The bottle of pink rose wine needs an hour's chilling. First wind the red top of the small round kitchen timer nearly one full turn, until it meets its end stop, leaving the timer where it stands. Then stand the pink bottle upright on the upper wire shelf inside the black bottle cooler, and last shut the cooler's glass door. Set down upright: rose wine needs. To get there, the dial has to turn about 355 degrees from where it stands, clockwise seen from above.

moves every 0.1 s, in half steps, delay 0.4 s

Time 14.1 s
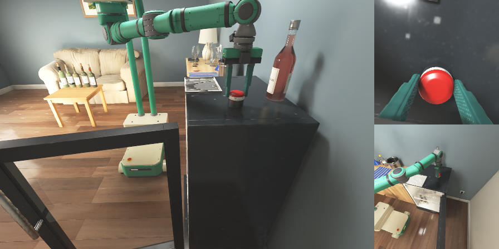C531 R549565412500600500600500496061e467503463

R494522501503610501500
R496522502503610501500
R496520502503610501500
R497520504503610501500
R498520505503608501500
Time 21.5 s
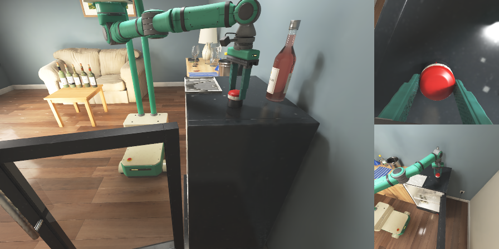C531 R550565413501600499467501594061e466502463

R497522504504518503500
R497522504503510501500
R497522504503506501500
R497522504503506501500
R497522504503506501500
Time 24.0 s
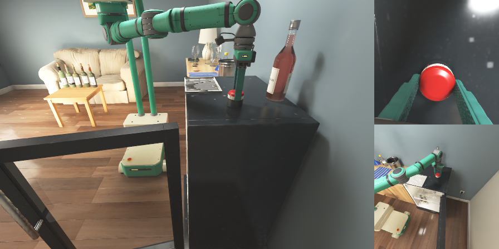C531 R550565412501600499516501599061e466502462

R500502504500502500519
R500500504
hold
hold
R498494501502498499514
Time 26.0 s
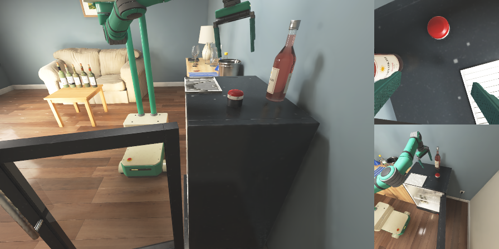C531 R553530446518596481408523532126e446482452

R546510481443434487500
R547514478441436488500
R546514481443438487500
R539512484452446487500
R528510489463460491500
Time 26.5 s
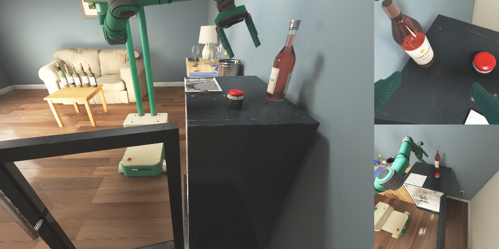C531 R564529447545580460415525454126e440481449

R515504495480478494500
hold
hold
hold
R518510487500500500500
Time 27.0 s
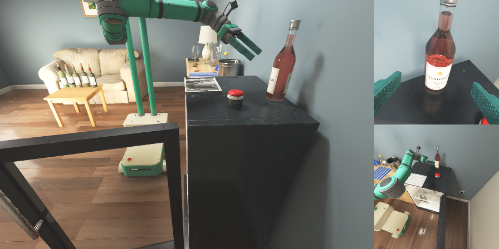C531 R575532443572555458450500414126e431486443

R538520473500500500496
R556528463e541524512
R564530457500500500495e550526517
R568532457e553532519
R565530459499500498489e554532521
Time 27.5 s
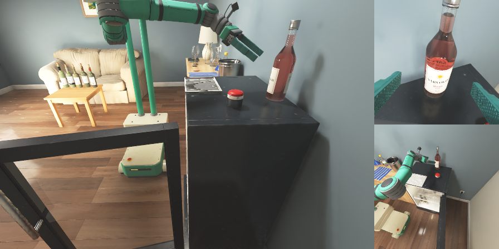C531 R579534440573554459451500413122e433490444

R558524464
R551518467500500500492
R543512473
R533510480
R517504490499502498500
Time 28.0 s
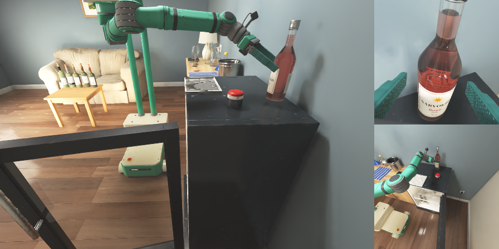C531 R597542429574554459451500413106e448497449

hold
hold
R498500501500500500460
R500500500500500500460
R500500500500500500460
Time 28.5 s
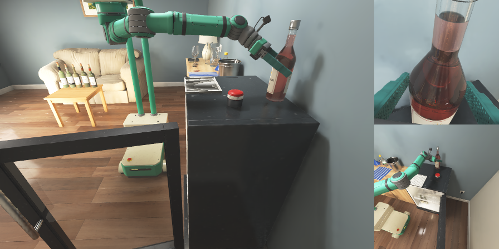C531 R604545424573554458451500413098e455501453

R499500498500500500460
R499496498500500500490
R499480498500500500490
R496458500500498500490
R477436508499496498500
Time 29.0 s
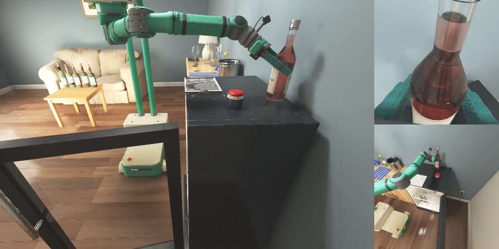C531 R604545425573554458451500413074e455501453

R459432517499494498500
R467454511500494500500
hold
hold
hold
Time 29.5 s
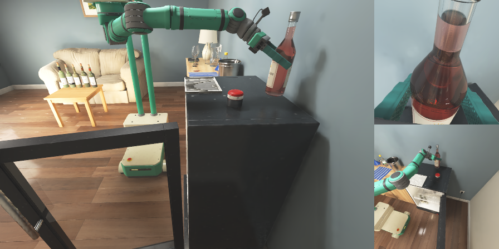C531 R599535426574554460453500412074e449495451

hold
hold
R498490501
hold
hold
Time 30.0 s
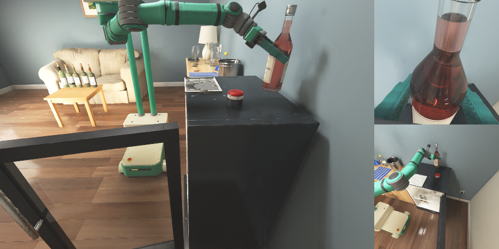C531 R598533426575554461454500411074e448494450

hold
R447492518500492500500e443484472
R396492537500482500500e387476447
R373492539500478500500e365476446
R380498545501476502500e371480459
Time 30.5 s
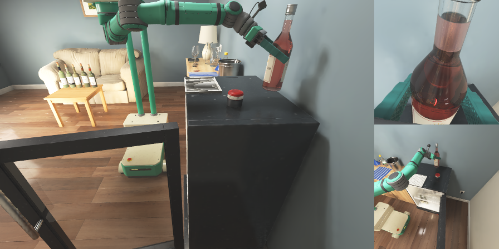C531 R598533426575554461454500411074e448494450

R379496543500478500500e373482469
R379494543500478500500e373482478
R379496543500478500500e373480488
R379496543502478499500e373478497
R378496546503478501500e375474505
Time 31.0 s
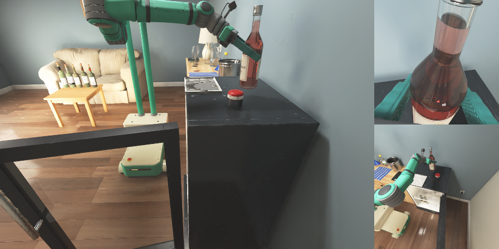C531 R567533437581553476472500404074e414489438

R377496544501478502500e375468516
R379496543500478500500e376482523
R379496543500478500500e374510523
R377496544500478500500e373516530
R377498544500478500500e374524537
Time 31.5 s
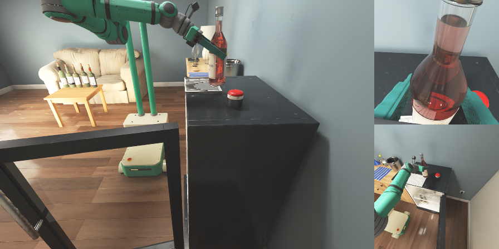C531 R537532448584554492490500401074e386485437

R379504543502478499500e376554538
R383520539502478499500e383586539
R400550527501482497500
R422580517501488497500
R452604505
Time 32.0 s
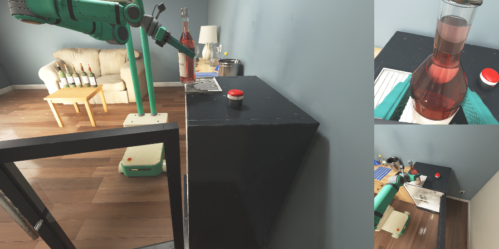C531 R504533459584554508510500401074e351486444

R478616495501500502500
R491620486501502502500
R495618485501504502500
R497618484501504502500
R498618486502504504500
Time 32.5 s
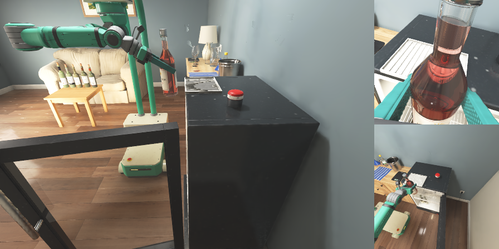C531 R483558464583553517521499402074e327516454

R500618485504504503500
R500618485503504501500
R497618484501504502500e512566512
R497618484501504502500e515562513
R499618483501504502500e519562513
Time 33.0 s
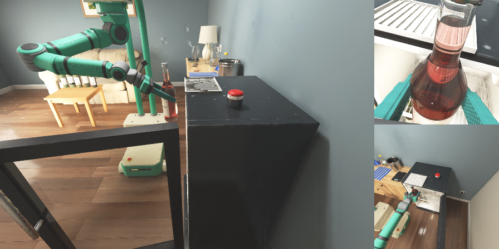C531 R483589459583553515518499402074e328533456

R506616484501506502500e526564512
R524608485501506502500e540566506
R545594488501506502500e557566500
R568570490500508500500
R586546495500508500500
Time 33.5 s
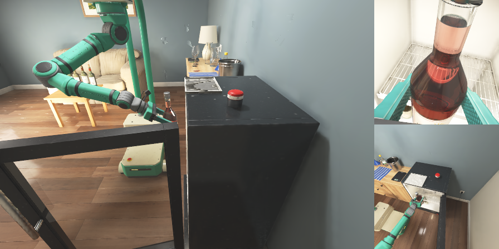C531 R484624455584553512514500401074e332553460

R598520498500506500500
R604504500500506500500
R606498501502508499500
R605496502502508499500
R593498501501506497500
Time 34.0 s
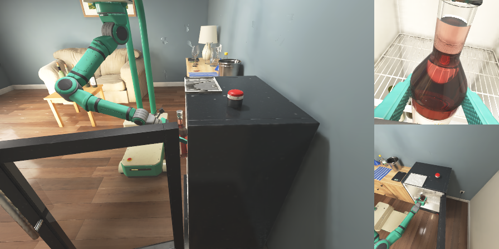C531 R501646453584554507508500400074e349573461

R575504500499506498500
R544512499
R516514501
R504504498
R500496500
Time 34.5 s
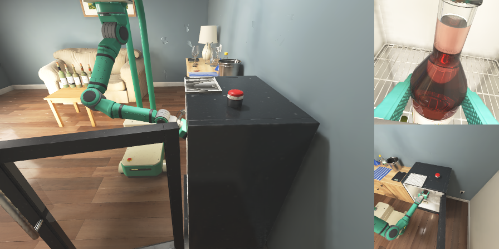C531 R529649453584554502503500400074e373590465

hold
hold
R499496498
R499500498
R498504501
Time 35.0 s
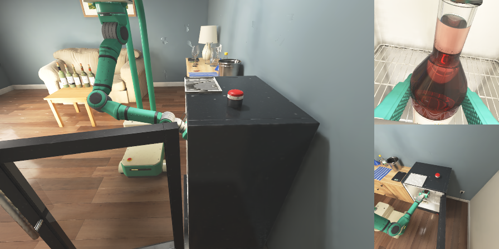C531 R533653453584554501502500400074e379593468

R498506501
R498506501
R497506499
R498494501
hold
